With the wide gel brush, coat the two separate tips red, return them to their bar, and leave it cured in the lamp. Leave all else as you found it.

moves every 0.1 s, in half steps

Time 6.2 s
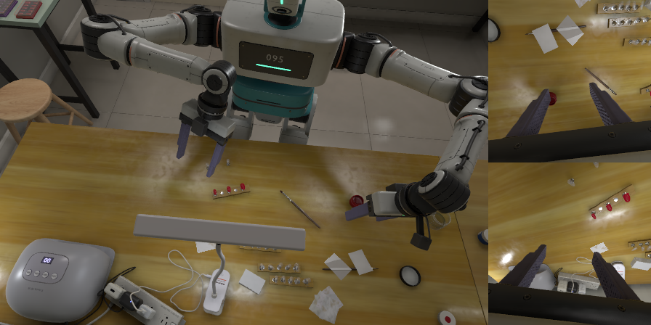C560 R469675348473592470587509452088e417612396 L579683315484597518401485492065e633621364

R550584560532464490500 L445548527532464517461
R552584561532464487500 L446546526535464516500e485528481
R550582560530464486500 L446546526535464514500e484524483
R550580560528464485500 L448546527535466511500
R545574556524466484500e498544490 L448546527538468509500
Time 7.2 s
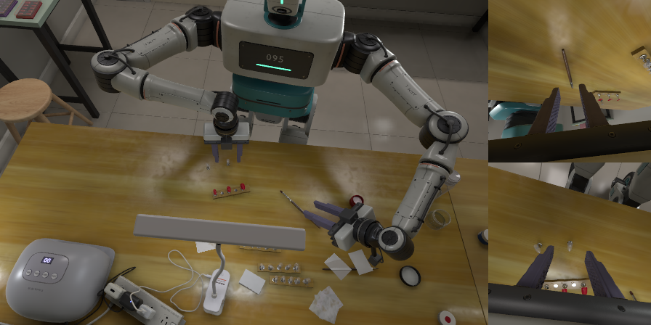C560 R489707371500600500600500503060e417632390 L552706328448566555426499432037e622640354

L491508504508494502500
hold
hold
hold
L499512502
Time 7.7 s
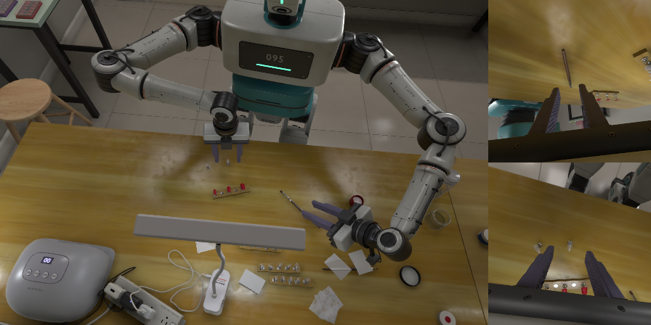C560 R489707371501600500600499503060e416632390 L551707329447564556428500431037e622642354

L497528501
L497538501
L500540500
L500532500
L500522500
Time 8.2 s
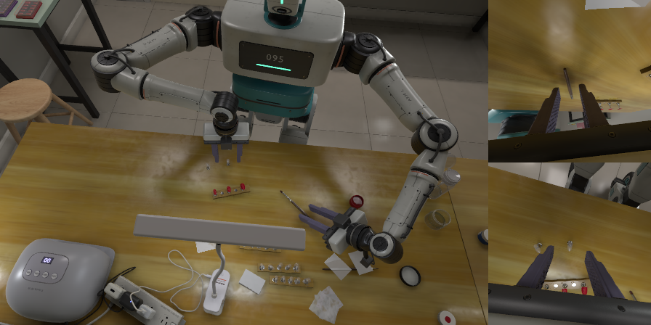C560 R489707371500600500600500503060e416632390 L551716329447564556427500431037e620646353

L500512500
hold
hold
L500500500500500500464
hold
hold
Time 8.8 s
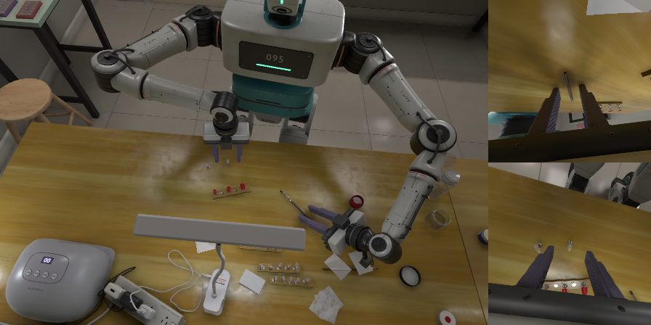C560 R489707371500600500600500503060e416632390 L551717329447564556428500431030e620647353

hold
hold
hold
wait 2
L500488500
L503476499498500499500
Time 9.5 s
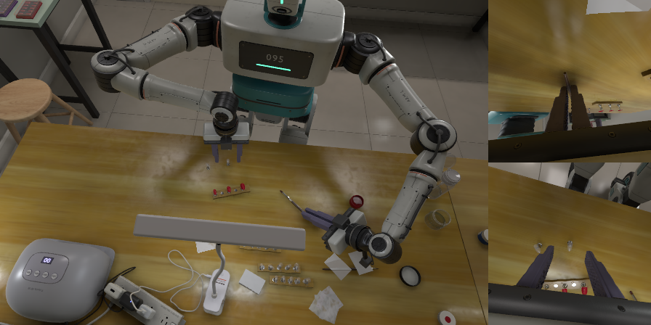C560 R489707371500600500600500503060e416632390 L551716329447564556428500431007e620647353

L510462498495500497500
L521454500492502494500
L547452500482504484500
L573454498470504475500
L588454496463504471500e563438551
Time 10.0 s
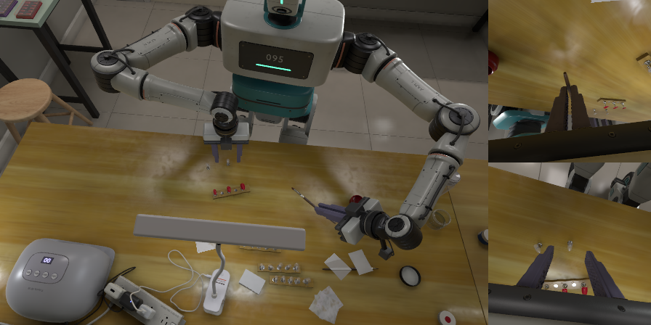C560 R489707371501600501600499503060e416632390 L561704328456578545426498433007e631636360

L590456496462506469500e557446555
L590454496465508468500e547458552
L592452497466506466500
L593450495464506465500
L591450494465508468500
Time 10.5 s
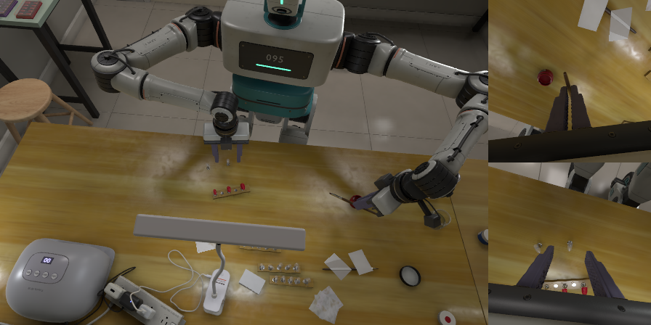C560 R489707371501600501600499503060e416632390 L587691327485598514422497438007e645626375

L582452495470506471500
L570460496474504473500
L549472497482504479500
L530482498490502488500
L514492499496500495500
